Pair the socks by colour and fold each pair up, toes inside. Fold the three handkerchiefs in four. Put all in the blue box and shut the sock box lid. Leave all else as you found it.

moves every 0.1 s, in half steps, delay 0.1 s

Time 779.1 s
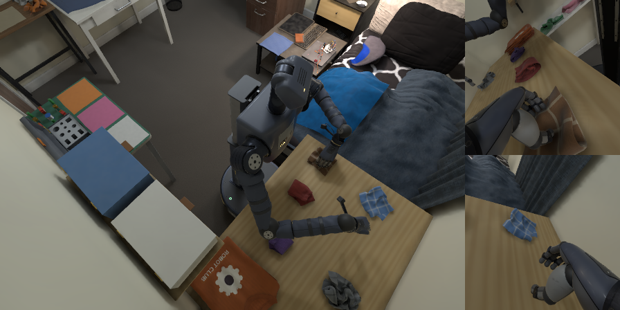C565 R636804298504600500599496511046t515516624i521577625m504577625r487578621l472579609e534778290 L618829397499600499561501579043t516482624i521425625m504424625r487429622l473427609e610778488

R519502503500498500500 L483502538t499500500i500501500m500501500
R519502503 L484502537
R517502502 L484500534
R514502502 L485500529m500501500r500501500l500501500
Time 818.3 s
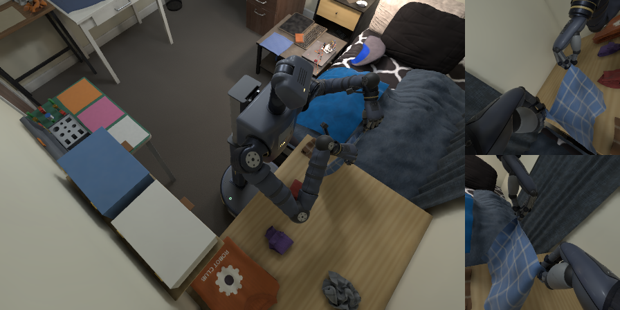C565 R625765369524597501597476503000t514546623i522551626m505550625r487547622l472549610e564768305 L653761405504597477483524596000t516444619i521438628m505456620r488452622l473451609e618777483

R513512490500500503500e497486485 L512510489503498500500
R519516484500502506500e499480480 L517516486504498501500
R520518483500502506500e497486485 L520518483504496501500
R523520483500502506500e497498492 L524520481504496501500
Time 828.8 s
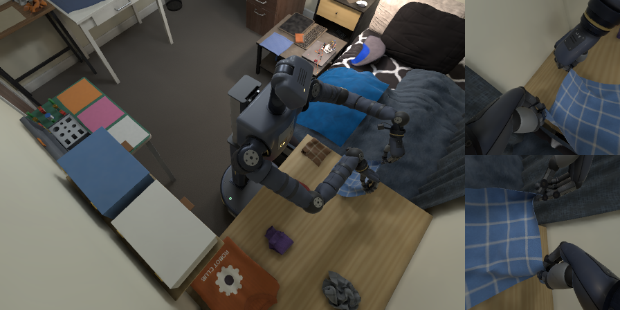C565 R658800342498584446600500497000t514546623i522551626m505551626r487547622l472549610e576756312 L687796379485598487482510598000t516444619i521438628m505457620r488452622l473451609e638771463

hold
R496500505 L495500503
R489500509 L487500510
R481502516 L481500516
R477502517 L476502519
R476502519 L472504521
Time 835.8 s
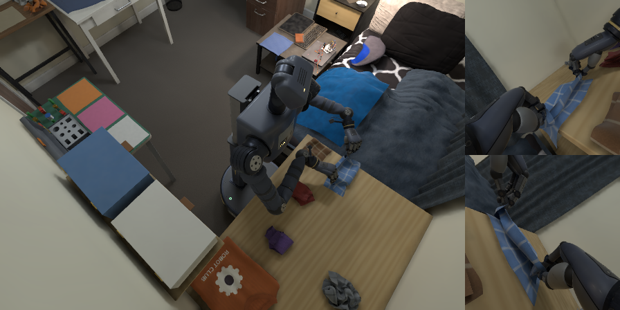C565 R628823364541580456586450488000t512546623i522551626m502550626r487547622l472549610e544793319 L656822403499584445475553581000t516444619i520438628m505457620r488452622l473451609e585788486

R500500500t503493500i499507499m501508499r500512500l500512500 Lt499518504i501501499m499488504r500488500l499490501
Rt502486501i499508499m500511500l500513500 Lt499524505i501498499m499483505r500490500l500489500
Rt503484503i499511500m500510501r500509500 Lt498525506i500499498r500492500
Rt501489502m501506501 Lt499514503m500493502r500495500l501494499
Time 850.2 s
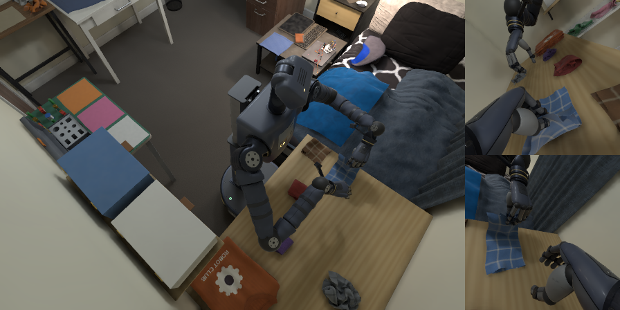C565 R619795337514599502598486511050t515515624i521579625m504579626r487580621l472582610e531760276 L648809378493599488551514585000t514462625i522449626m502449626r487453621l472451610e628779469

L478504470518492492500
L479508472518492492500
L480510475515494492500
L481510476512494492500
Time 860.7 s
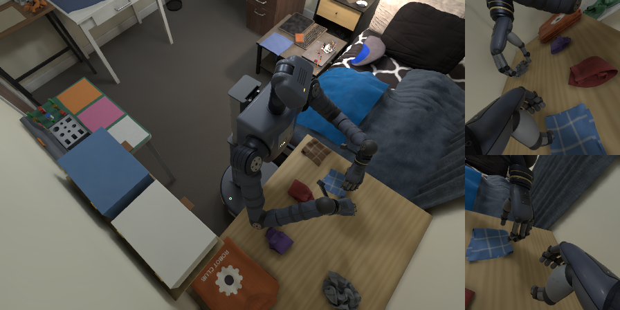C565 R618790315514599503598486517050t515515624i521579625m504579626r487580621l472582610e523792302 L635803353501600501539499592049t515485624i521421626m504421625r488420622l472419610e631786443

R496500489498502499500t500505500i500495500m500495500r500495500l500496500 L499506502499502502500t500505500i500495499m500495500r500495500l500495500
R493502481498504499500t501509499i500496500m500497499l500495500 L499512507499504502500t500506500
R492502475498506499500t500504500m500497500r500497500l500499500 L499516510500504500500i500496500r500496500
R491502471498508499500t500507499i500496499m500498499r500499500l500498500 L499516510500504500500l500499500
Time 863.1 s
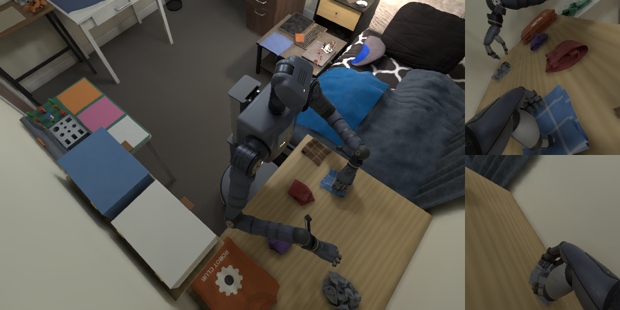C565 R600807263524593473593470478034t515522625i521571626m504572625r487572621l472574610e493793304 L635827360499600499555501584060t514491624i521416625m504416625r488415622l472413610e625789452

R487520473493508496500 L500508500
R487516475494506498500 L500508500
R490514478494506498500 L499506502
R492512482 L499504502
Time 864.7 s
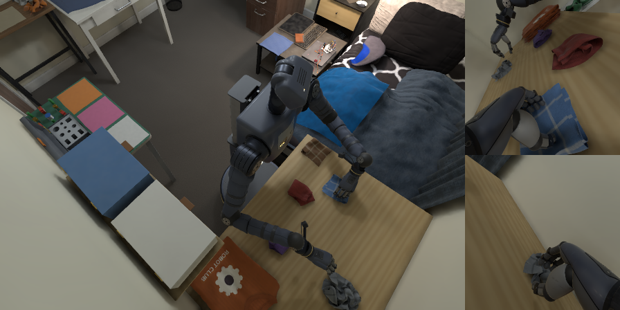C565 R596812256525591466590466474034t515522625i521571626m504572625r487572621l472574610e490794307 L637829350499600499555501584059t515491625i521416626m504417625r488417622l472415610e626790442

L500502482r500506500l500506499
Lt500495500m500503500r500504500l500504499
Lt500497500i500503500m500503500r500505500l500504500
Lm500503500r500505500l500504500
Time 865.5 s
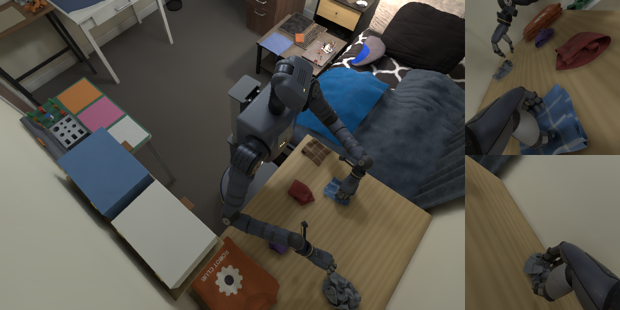C565 R596812256525591466590466474034t515522625i521571626m504572625r487572621l472574610e490794307 L637829348499600499555501584046t516485625i521423626m504425625r488429622l472427609e626790440

L491504477i500502500m500501500r500502500l500502500
L489504472m500501500
L487504473l500502500
L487504473m500501500r500501500
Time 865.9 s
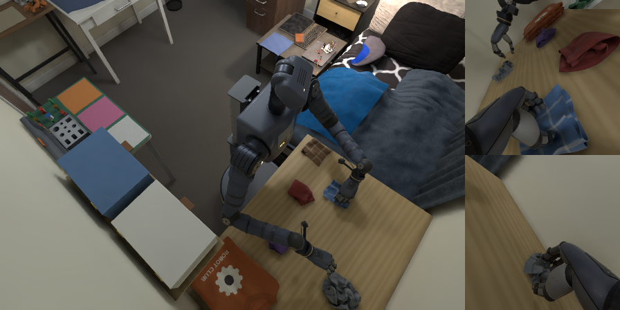C565 R596812256525591466590466474034t515522625i521571626m504572625r487572621l472574610e490794307 L635829343500600499555501584044t516485625i521426625m504427625r488431622l472429609e626790436

L485504471t500497500
L485504471
L484504473i500501500r500501500l500501500
L482504472m500501500
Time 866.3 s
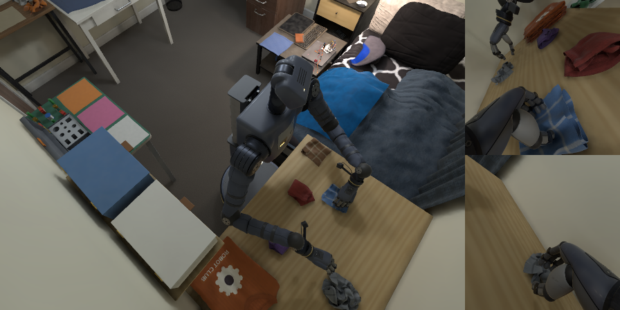C565 R596812256525591466590466474034t515522625i521571626m504572625r487572621l472574610e490794307 L632829336500600499555501584043t515485625i521427625m504427625r488432622l472430609e625791429

L481504470t500497499
L482504472t500496499
L482504472
L482504472
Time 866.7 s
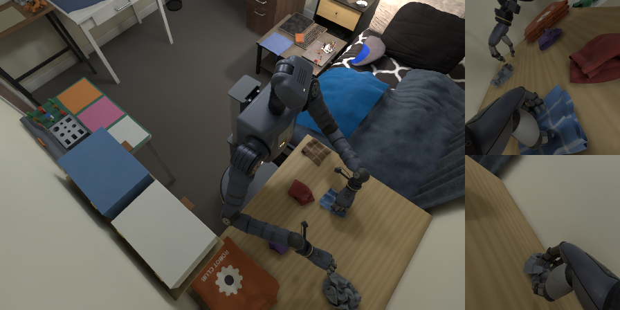C565 R596812256525591466590466474034t515522625i521571626m504572625r487572621l472574610e490794307 L628829331499600499555501584040t515483624i521428625m504429625r488433622l472431609e624791425

L482504472r500501500
L481504473l500501500
L480504475
L481504476
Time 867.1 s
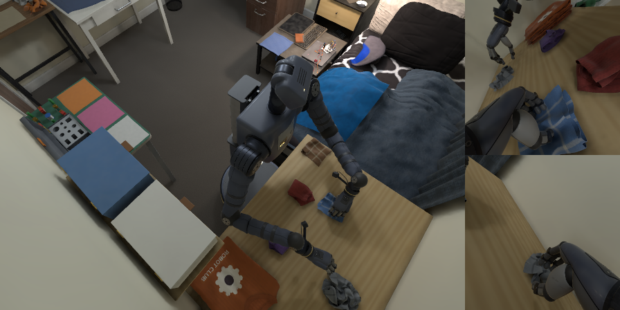C565 R596812256525591466590466474034t515522625i521571626m504572625r487572621l472574610e490794307 L624829324499600499555501584039t515483624i521428625m504429625r488434622l472431609e622791419

L483504477
L484504479
L484504479
L486504480
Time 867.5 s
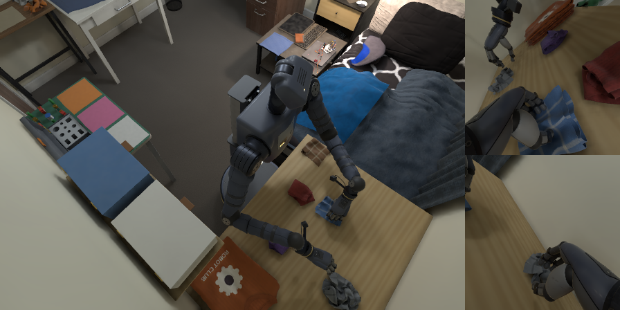C565 R596812256525591466590466474034t515522625i521571626m504572625r487572621l472574610e490794307 L621829320499600499555501584039t515482624i521428625m504429625r488434622l472431609e621791416

L487504484
L489504488
L494496492
L495482496
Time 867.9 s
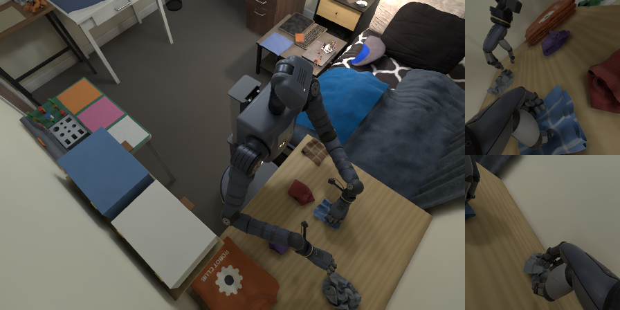C565 R596812256525591466590466474034t515522625i521571626m504572625r487572621l472574610e490794307 L618829316499600499555501584039t515482624i521428625m504429625r488434622l472431609e620790412

L498468499
L500458500i500498500m500497500r500492500l500492500
L500456500500498500500
L501458498499496502500e521486503
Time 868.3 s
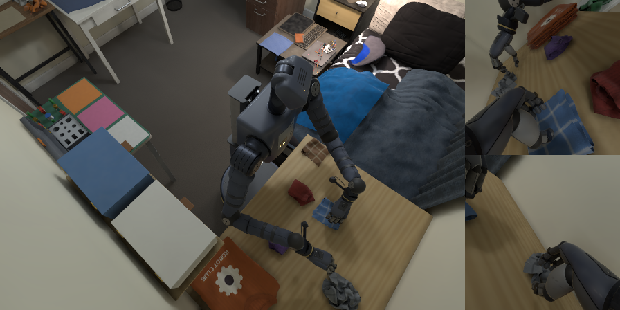C565 R596812256525591466590466474034t515522625i521571626m504572625r487572621l472574610e490794307 L618821316500600499554501584040t515481624i521426625m504426625r488427622l472425609e622789411

L505462497495488503500e521488510
L508464494492480503500r500499500e515494516
L513468488490474505500e515494516
L518472482489474504500e511494509
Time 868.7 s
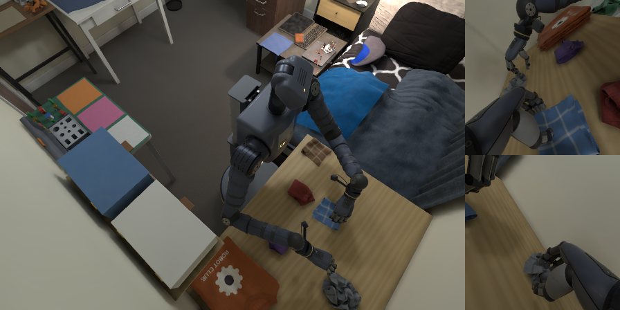C565 R596812256525591466590466474034t515522625i521571626m504572625r487572621l472574610e490794307 L620813314497600493542507590041t515481624i521426625m504426625r488425622l472424609e626787414

L520476477489476504500e502498501
L520482477490478505500e504496498
L518488479492482503500e510492498
L518492482493486502500e511492499
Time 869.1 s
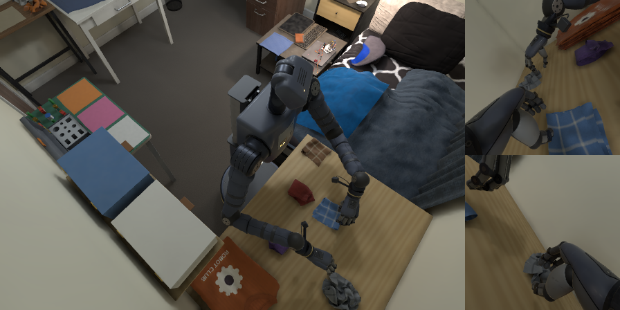C565 R596812256525591466590466474034t515522625i521571626m504572625r487572621l472574610e490794307 L624809309496599486526515595041t515481624i521426625m504426625r488425622l472424609e627786414

L510494488496490502500e507494498
L504498495
hold
hold
R498498490503506500500
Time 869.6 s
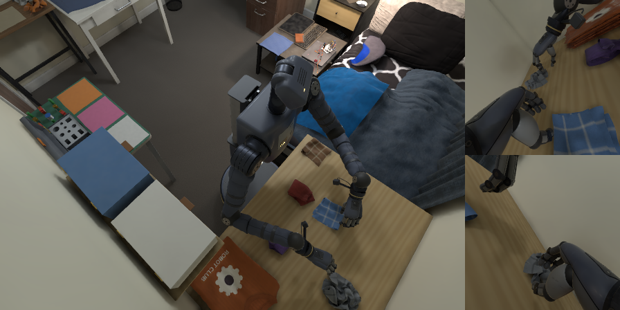C565 R596812256525591466590466474034t515522625i521571626m504572625r487572621l472574610e490794307 L626808307496599484522517596041t515481624i521426625m504426625r488425622l472424609e628785414

R497496479507512501500e519508506
R496496470510516501500
R495496466511518502500
R493494462513520503500
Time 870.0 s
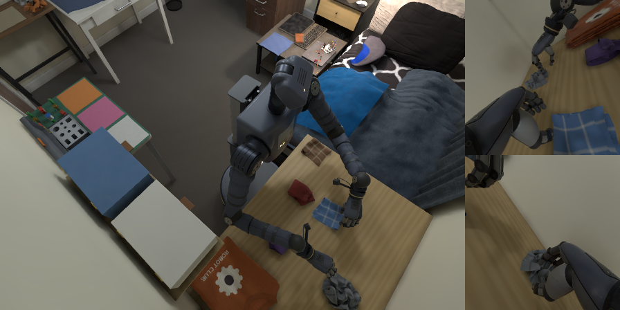C565 R596811252522592469588467466034t515522625i521571626m504572625r487572621l472574610e494795307 L626808307496599484522517596041t515481624i521426625m504426625r488425622l472424609e628785414

R494492458514524502500
R492492454514526502500
R492492454514524502500
R492492454514524502500
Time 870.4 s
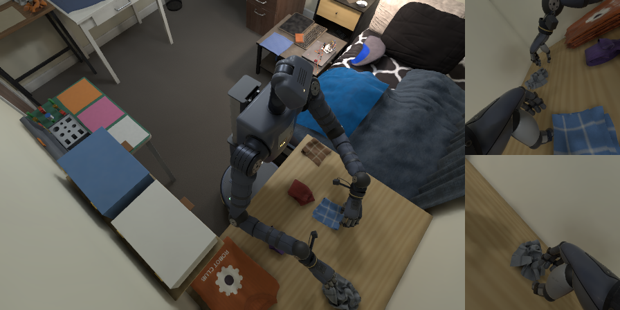C565 R593810242515596477580474446034t515522625i521571626m504572625r487572621l472574610e502794304 L626808307496599484522517596041t515481624i521426625m504426625r488425622l472424609e628785414

R491494455514524502500
R493494459514522502500
R493494462511520502500
R495494469510518501500
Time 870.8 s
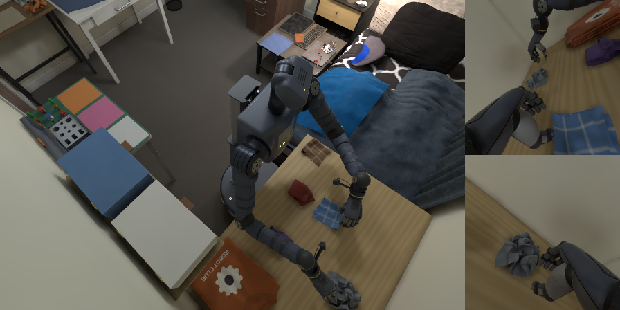C565 R592808232511598486569482430034t515522625i521571626m504572625r487572621l472574610e509792300 L626808307496599484522517596041t515481624i521426625m504426625r488425622l472424609e628785414

R495496478507514501500
R498498487
hold
R500500500500500500500
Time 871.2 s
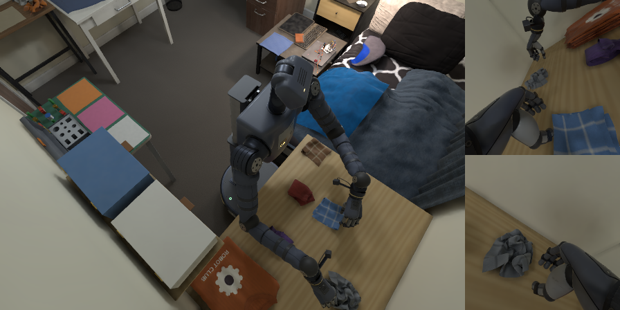C565 R591808228509599489564486424034t515522625i521571626m504572625r487572621l472574610e512791299 L626808307496599484522517596041t515481624i521426625m504426625r488425622l472424609e628785414

hold
Rt500504500i500496500m500496500r500496500l501496500
R500504500500496497500t500505499i500497499m500499500
R498508499497490495500t501516496i500491498m500497499
R496510499494486492500t500504499i500498500m500499500
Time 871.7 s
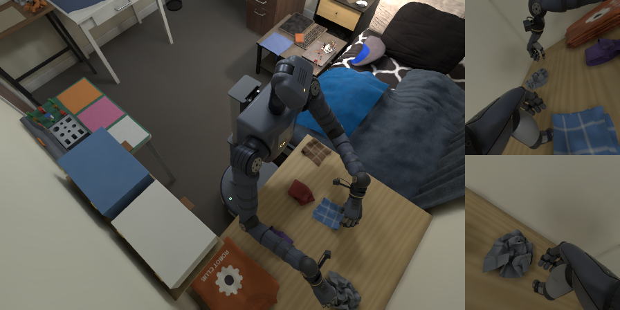C565 R591809228511599489566484427024t516529623i521567625m504569625r487568621l473570610e510791299 L626808307496599484522517596041t515481624i521426625m504426625r488425622l472424609e628785414

R496512499494482489500t501510497i500495499m500497499
R498516499494480489500t499496501i500502500m500501500
R498518499492478488500t499493502i500503501m500500501
R497520497490476487500m500500501
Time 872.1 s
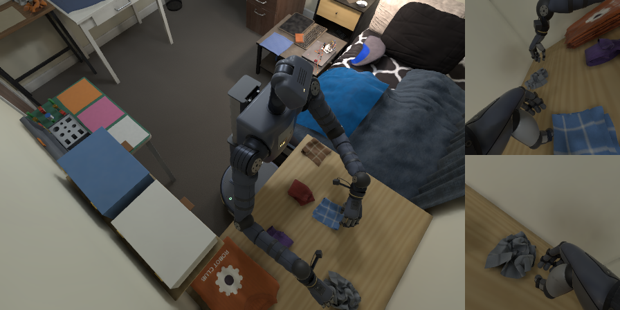C565 R591812228521597486574475438021t515531623i521566625m504568625r487568621l473570610e504791300 L626808307496599484522517596041t515481624i521426625m504426625r488425622l472424609e628785414

R497520497490476487500
R497520497492476485500
R497520497492476485500
R497518497492476488500
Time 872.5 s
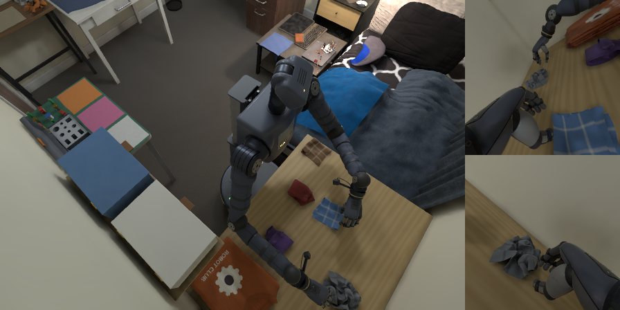C565 R591816227534593484581463455026t515527624i521568626m504568625r487568621l473570610e497790298 L626808307496599484522517596041t515481624i521426625m504426625r488425622l472424609e628785414

R497518497492478488500
R497516497492480488500
R498516499494482489500
R498512499495484490500
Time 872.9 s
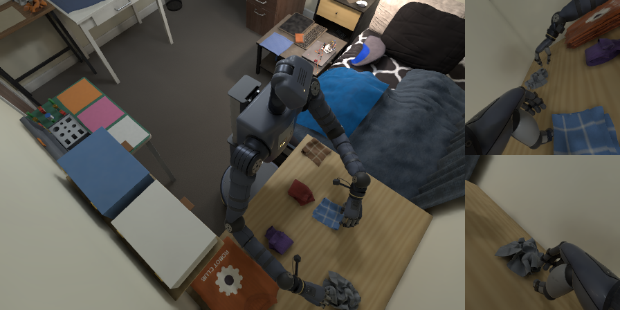C565 R590820227543589485583454469026t515527624i521568626m504568625r487568621l473570610e495788297 L626808307496599484522517596041t515481624i521426625m504426625r488425622l472424609e628785414

R500510500497488492500
R500504500498494496500
hold
hold
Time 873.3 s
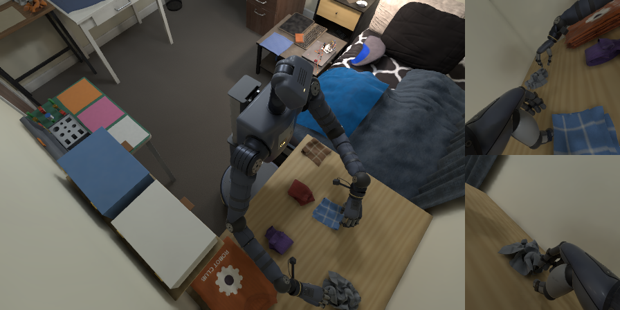C565 R590821226548587486583450476026t515527624i521568626m504568625r487568621l473570610e497789297 L626808307496599484522517596041t515481624i521426625m504426625r488425622l472424609e628785414

hold
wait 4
R503492503500502500500t500495500i500504500m500504500r500505500l500504500 L505496504498498499500
R506484502500504500500 L511492509498494499500
R510480503500504500500 L515488516499490502500
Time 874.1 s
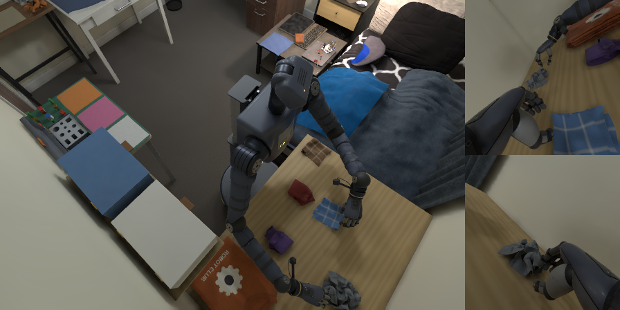C565 R591820227548587486583450475028t515525624i521569626m504569625r487569622l473571610e496789297 L626808308497599483522517596041t515481624i521426625m504426625r488425622l472424609e628785415

R514478502498506499500 L518488518499488502500
R516478500500508500500 L521486521497488500500
R518480500500508500500t500497500i500503500m500504500r500503500l500504500 L523486522497486500500t500497500i500503500m500503500r500502500l500502500
R521482500499508502500t500492500i500508500m500508500r500507500l500508500 L525488526497486500500t500493499i500504499m500502499
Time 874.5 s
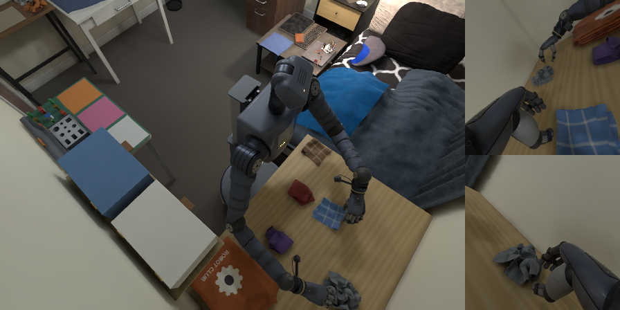C565 R594816227547587484582450471035t515522624i521572626m504572625r487573622l473574610e496788297 L630805311497598481513519597041t515481624i521426625m504426625r488425622l472424609e629786419

R526486501500506503500 L522490530497484500500t500498500i500502500m500502500r500502500
R531492498503504505500 L525488532496482499500t500493499i500504499m500502500
R536494494505500510500 L525490535496482499500t500502501i500499501m500499501
R542496494505498512500 L528492538497482500500m500500501
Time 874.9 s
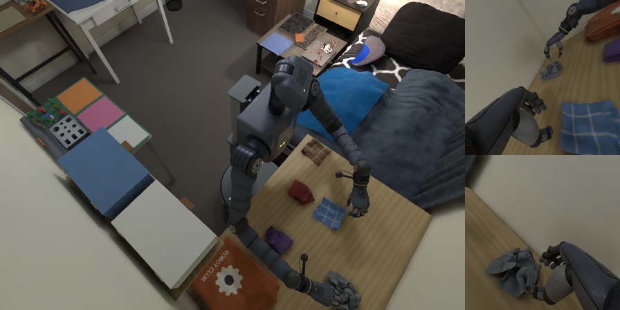C565 R600813226544588483582453467050t515514624i521579626m504579625r487579621l473582610e503787294 L636802318501598478499522598030t515475623i521430625m504429625r488427622l472425609e629787428

R546496492504496514500 L528494538497482500500
R545496491502496513500 L527494536496480499500
R542496491504498511500 L525496535497480500500m500500499
R538502493505496512500 L525498532498484499500
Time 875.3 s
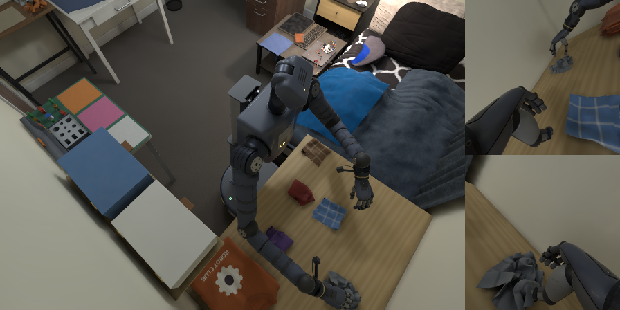C565 R610813225535593487587462468050t515514624i521579626m504579625r487579621l473582610e514783289 L642801326504597476485525596035t515478624i521428626m504428626r488427622l472425609e627789436

R534512495505494512500 L524498531498488499500
R529526494502492513500 L521500528500492500500
R524536494502492513500 L520500525500494500500
R515536497503494508500 L519500524500494500500
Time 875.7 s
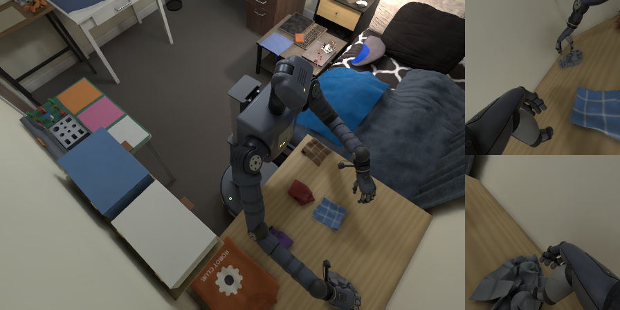C565 R616816223528596491591471471050t515514624i521579626m504579625r487579621l473582610e522779287 L647800332506597475478526594036t515478624i521428626m504428625r488427622l472425609e627789440

R506534500502496504500 L514500520500494500500
R500532500500498503500 L511498518
R500526500 L511498515500496500500
R500522500 L511500512
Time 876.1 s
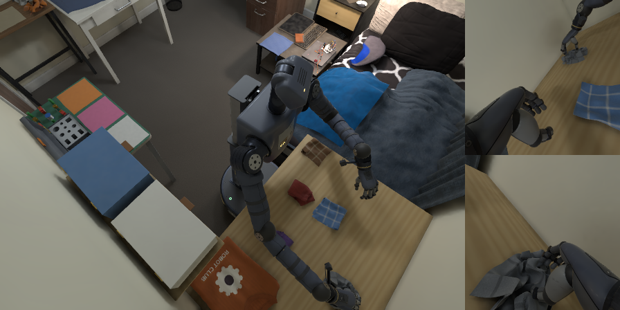C565 R618824223523597494593476473050t515514624i521579626m504579625r487579621l473582610e529777287 L651800337507597475474526593036t515478624i521428626m504428625r488427622l472425609e627788445

R500520500 L508502509500498500500
R500512500 L505502507
L500500503
hold
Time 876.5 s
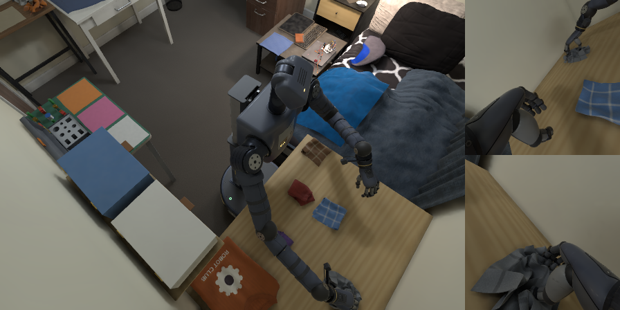C565 R618828223523597494593476473050t515514624i521579626m504579625r487579621l473582610e530777287 L652800339508597475472526592036t515478624i521428626m504428625r488427622l472425609e627788447

hold
R500502500
R500504500 Lt500497500i500503499m500503500r500503500l501503500
R503504505 L502500501t500494499i500505499m500501500
R506504511t501500500 L505500504500498500500t500498500i500502500m500502501l500502500
R513504516 L506502505t500494499i500503500m500501500
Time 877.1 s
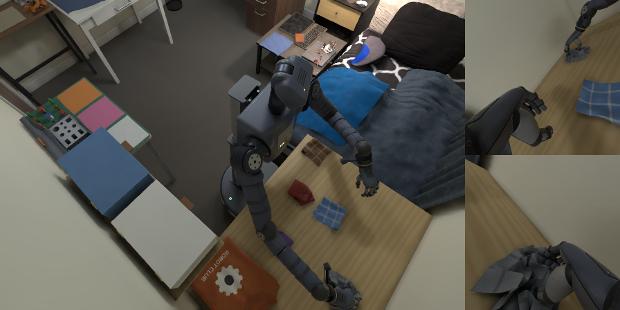C565 R618828224523597493593476473050t514514624i521579626m504579625r487579621l473582610e530777288 L652800339508597475472526592029t515475624i521431625m504430625r488430622l473428609e627788447

R514504520 L506502508t500501500i500499500m500501500
R515504523500502500500 L508500509
R516504524 L508500509
R518504526 L508502509500498500500
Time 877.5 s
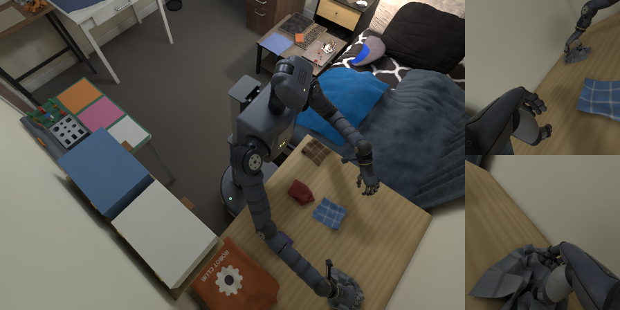C565 R621828227523597493593476473050t514515624i521579626m504579625r487579621l473582610e530779289 L654800341508597475471526592028t515474624i521431625m504431625r488430621l472428609e627788448

R519504527t502499501 L508502509
R521504528 L509502511
R521504528 L508502512
R522504530 L508502512500498500500
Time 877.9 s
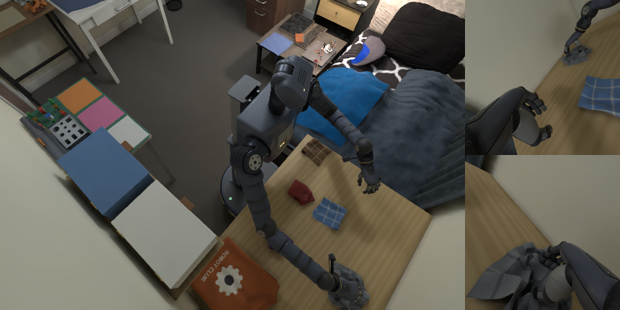C565 R625828233523597493593476472050t514515625i521579626m504579625r487579621l473582610e530781291 L655801343508597475471526592030t515475624i521431625m504431625r488430621l472428609e627787451

R521504531t502499500 L509500511
R519504530500502500500 L509500511
R519504527 L509502511
R519504527 L509502511502498501500
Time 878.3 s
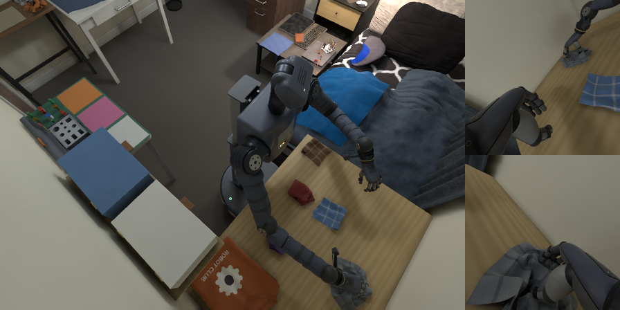C565 R629828239523597493593476472050t515515625i521579626m504579625r487579621l473582610e531782294 L657801346508597475470526592030t515475624i521431625m504431625r488430621l472428609e628786453

R518504526 L508502509
R516504521 L506502508
R514504520t501499500 L506502508
R511504518 L506500505
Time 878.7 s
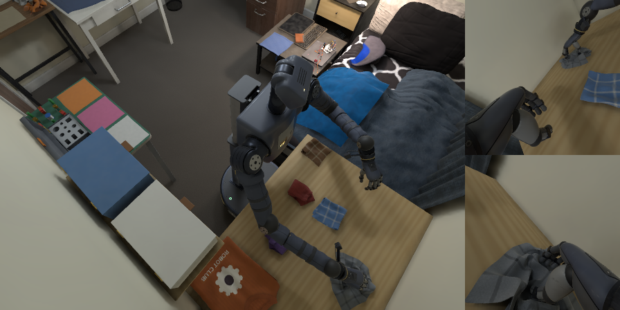C565 R633828244523597493593476472050t515514625i521579626m504579625r487579621l473582610e533784296 L659801348508597476469525592030t515475624i521431625m504431625r488430621l472428609e628786455

R508504515502500501500 L505500504
R505504510 L503500503
hold
hold
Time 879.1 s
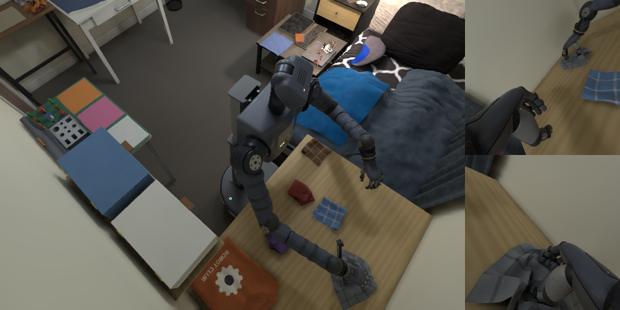C565 R635828247522597493593477472050t515514625i521579626m504579625r487579621l473582610e534784297 L660801349508597476469525592030t515475624i521431625m504431625r488430621l472428609e628785456

R500504500
R502504501t501499499
R505504507 L502500501
R509504511
R511502515500502500500t501499500 L503502503498498499500
